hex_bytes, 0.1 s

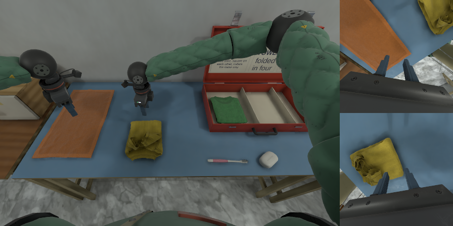R -117 553 480, 1 100 -2, 15 2 99, 42. L -404 467 402, 0 100 -3, 60 -2 -80, 38. Base. Head 0 50. Camera 684, 0 77 64, 100 0 0

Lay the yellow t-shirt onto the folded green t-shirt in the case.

7E48088068177F68CB9DE82580681B7ED7E875CA67800800800800800
